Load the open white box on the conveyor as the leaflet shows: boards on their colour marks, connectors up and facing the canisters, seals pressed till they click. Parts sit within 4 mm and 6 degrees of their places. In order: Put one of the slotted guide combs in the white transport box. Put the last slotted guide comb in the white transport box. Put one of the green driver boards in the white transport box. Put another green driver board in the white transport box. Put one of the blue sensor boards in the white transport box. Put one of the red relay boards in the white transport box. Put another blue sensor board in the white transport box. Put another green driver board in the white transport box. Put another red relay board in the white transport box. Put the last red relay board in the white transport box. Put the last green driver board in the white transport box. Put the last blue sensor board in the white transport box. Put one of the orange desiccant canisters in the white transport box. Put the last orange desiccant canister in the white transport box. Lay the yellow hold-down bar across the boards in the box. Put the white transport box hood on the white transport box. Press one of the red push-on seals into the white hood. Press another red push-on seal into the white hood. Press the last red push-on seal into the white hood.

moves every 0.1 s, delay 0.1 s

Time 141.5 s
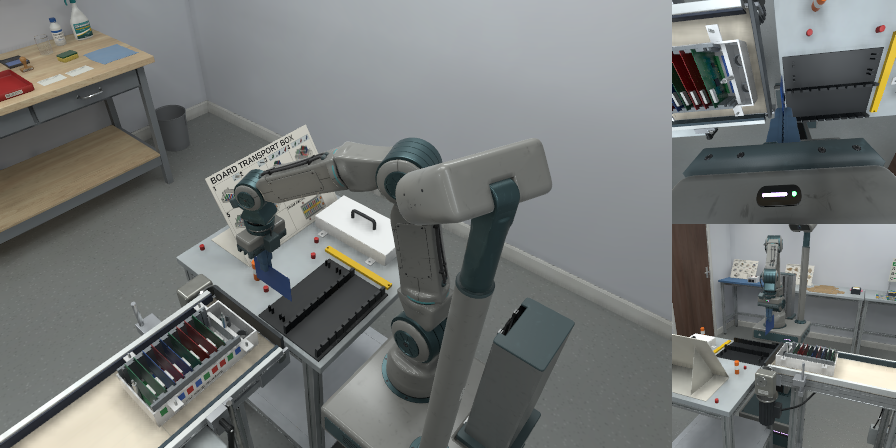C540 R457712458501600500566499575001e532620427

R448495472e466513518
R452502474
R458510477
R472517484
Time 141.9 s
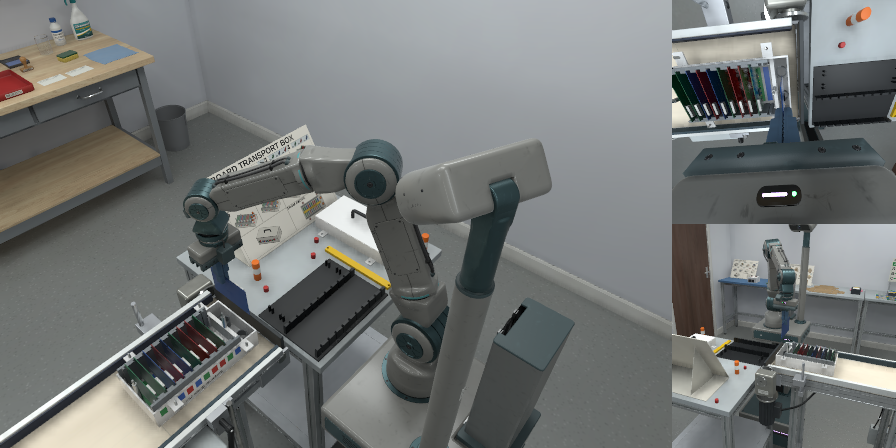C540 R434710446501600500566499575001e517625434

R486520493
R495519498
R499516500
R500509500
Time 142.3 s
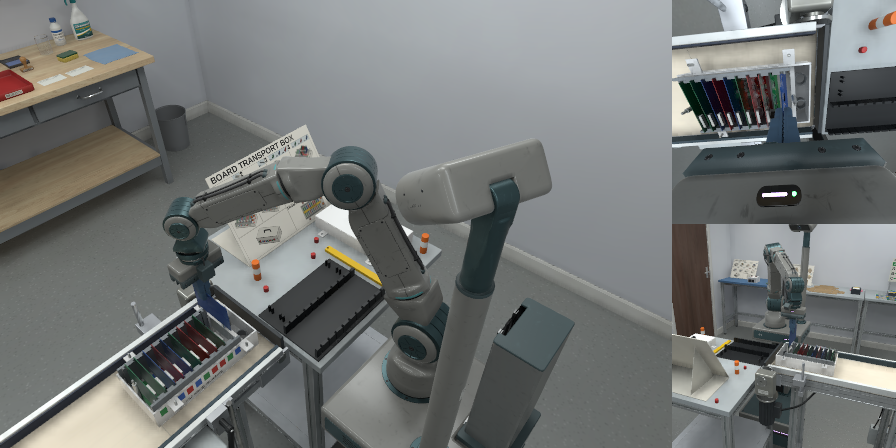C540 R426718441501600500566499575001e508630436

hold
hold
hold
hold
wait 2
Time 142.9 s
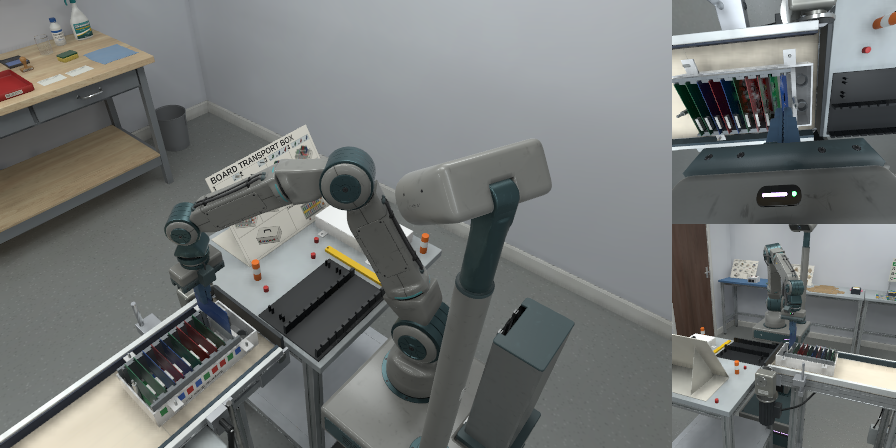C540 R426720441500600500566500575001e508630437

R500503500
R500507501
R500508501
R500507500
R500507500
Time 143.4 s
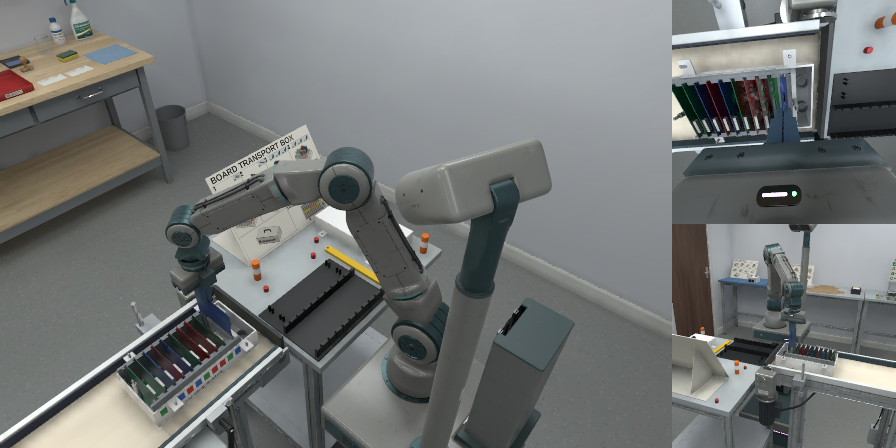C540 R426723442501600500566500575001e507630437

R500506500
R500504500
hold
hold
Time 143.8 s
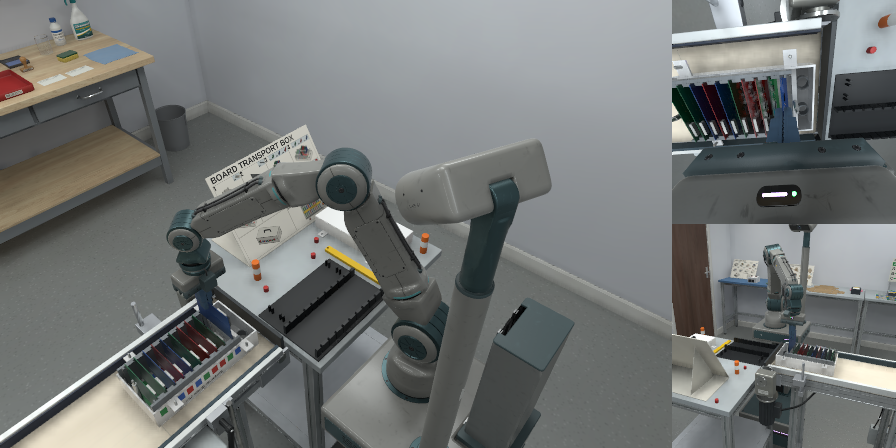C540 R426725442500600500566500575001e506631438

hold
R500507500
R500516500
R500522500
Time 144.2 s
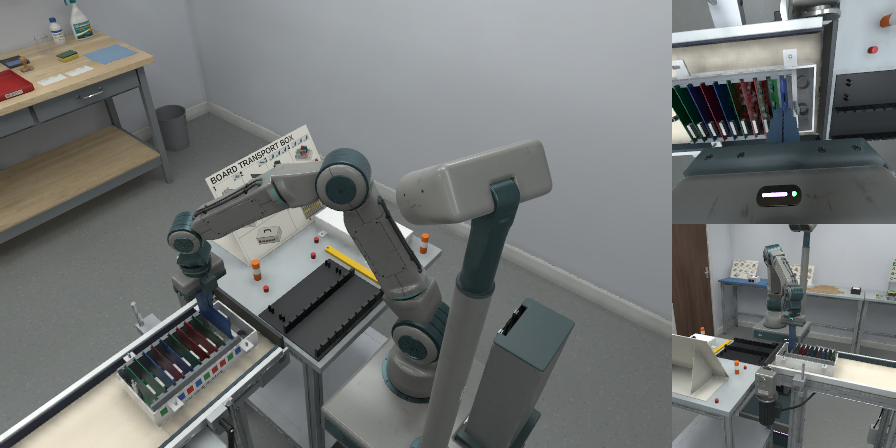C540 R426727441500600500566500575001e506631438

R500523500
R500522500
R500521501
R500516501
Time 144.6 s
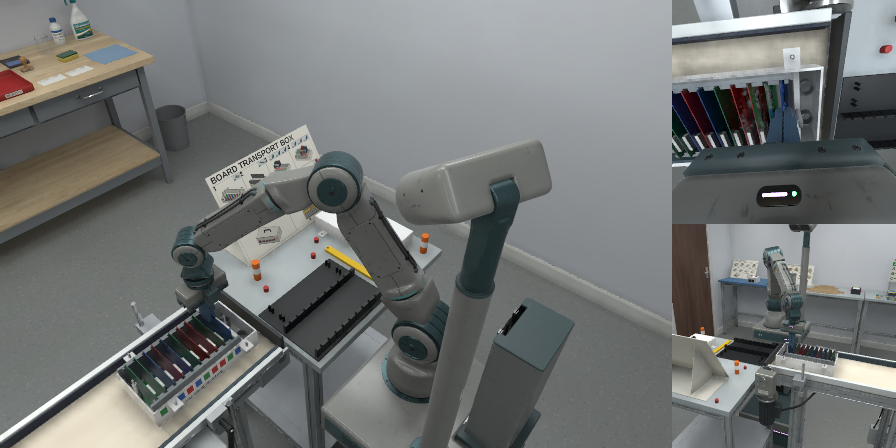C540 R426738441501600500566500575001e502634439

R500511500
hold
R500502500500500500511
hold
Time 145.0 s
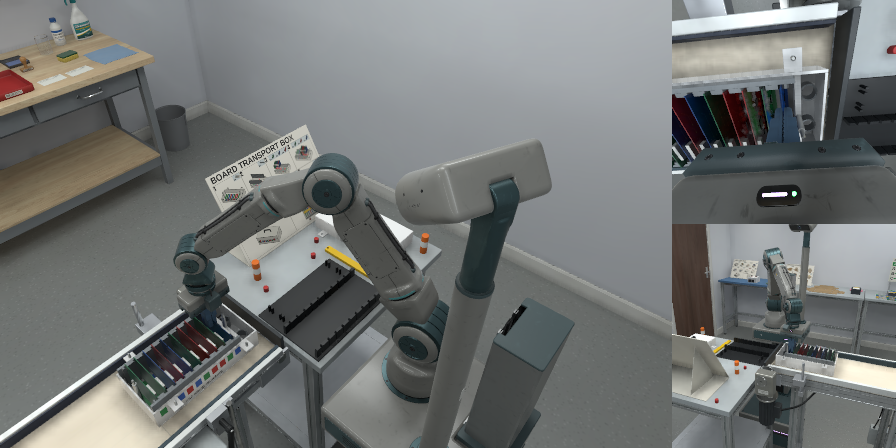C540 R425742442500600500566500575012e500636440

hold
hold
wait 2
R500490500
R501481500
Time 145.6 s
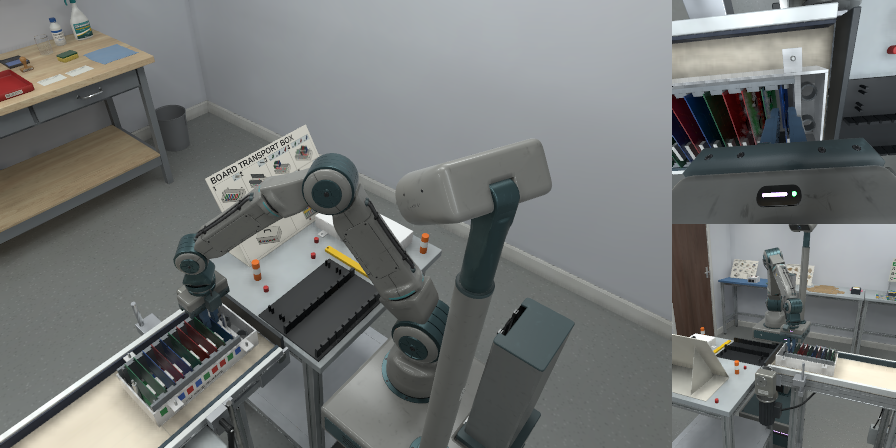C540 R426742442501600500566500575012e500636440

R501479501
R502481506500500500505
R505482522
R510483539500500500507
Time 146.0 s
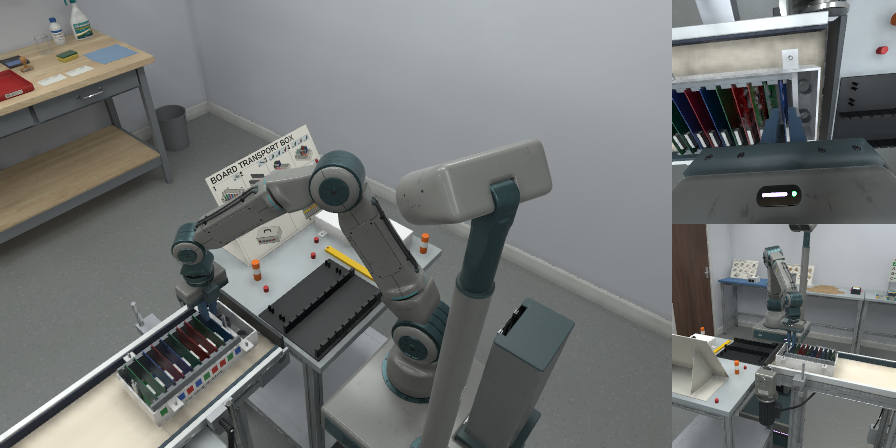C540 R426733442500600500566500575016e503633439

R514491552e513499519
R515500559500500500506
R516508562
R516510561500500500505
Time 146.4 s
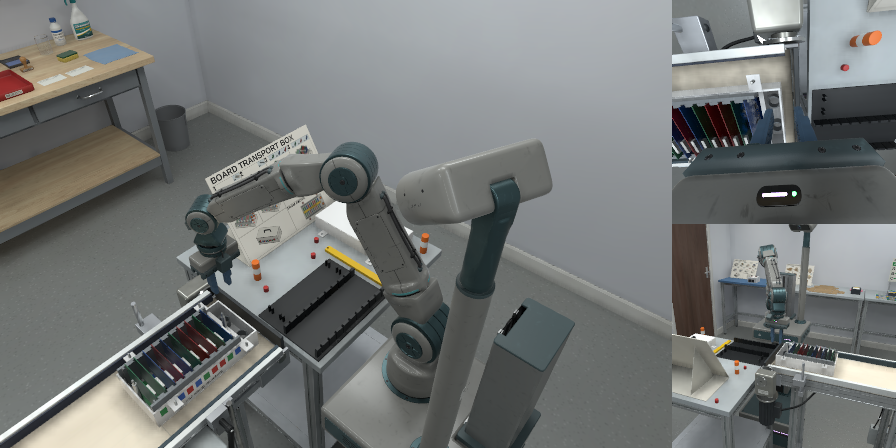C540 R431729463500600500566500575029e509632446

R515512559
R514513556500501500505
R514516553
R513517548501500500503
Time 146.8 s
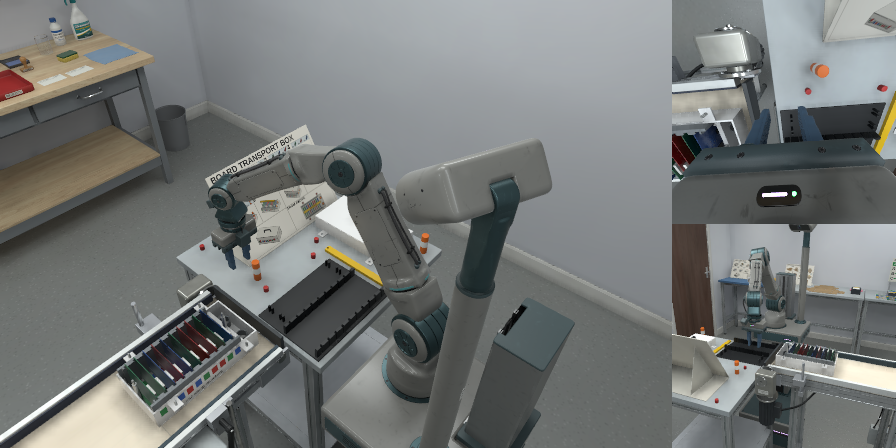C540 R439735492500600499566500575039e510638459

R510520538
R507521528
R504518515
R501513505
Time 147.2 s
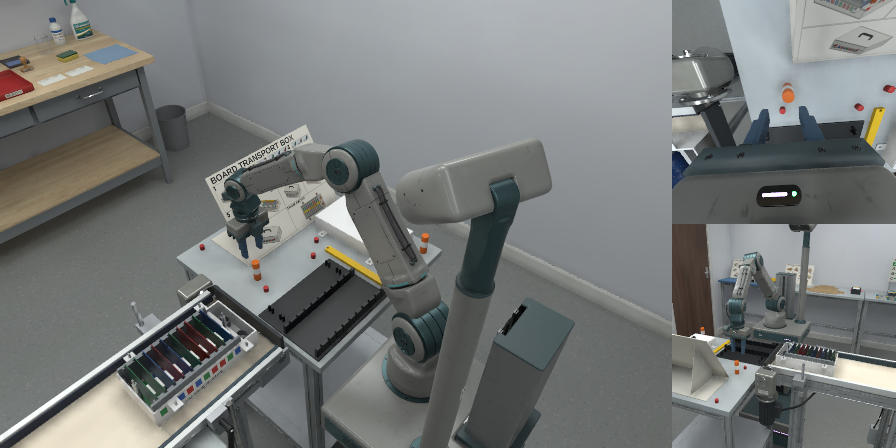C540 R443744507501600500566500575042e509644467

R500507500
hold
hold
hold
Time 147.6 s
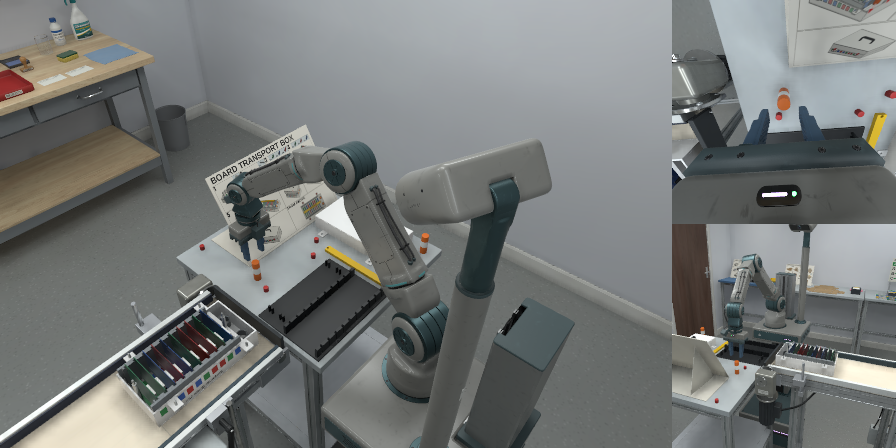C540 R443747507500600500566500575042e509644467

hold
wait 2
R500509500
R500518500
R500520500
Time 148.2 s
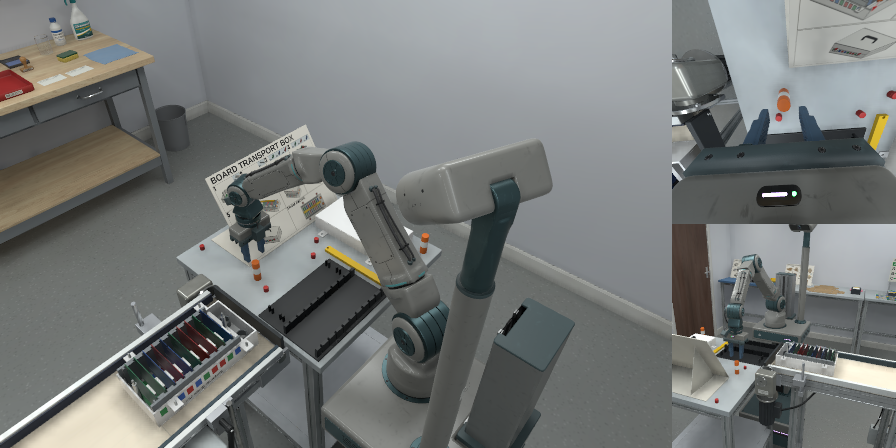C540 R443749507500600500566500575042e508645468

R500517500
R500515499
R500513499
R500508500
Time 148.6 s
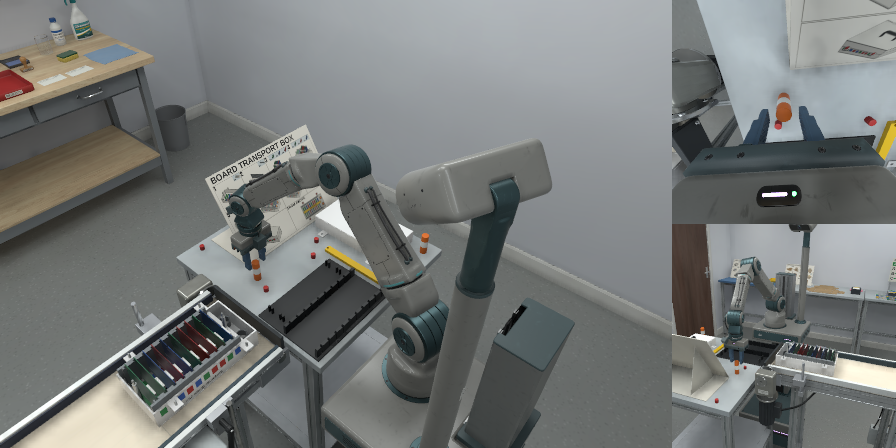C540 R443757507500600500566500575042e506648470

hold
hold
R500499500500500500460
R500499500500500500460
